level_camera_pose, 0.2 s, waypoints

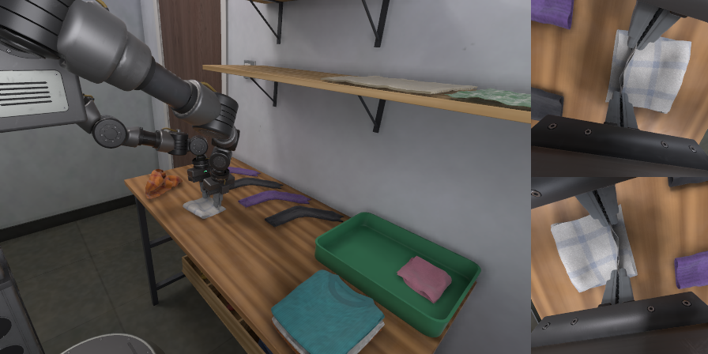R -159 553 950, -10 98 14, 75 -2 66, 2. L -217 556 1022, 13 99 -12, -75 2 -66, 2. Base. Camera 585, 2 41 91, 100 -5 0
R460638487490598514575498566002 L446639505513599488425502434002 B500500500

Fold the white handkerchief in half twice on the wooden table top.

R460638488490598515575498566000 L446639506513599489425502434000
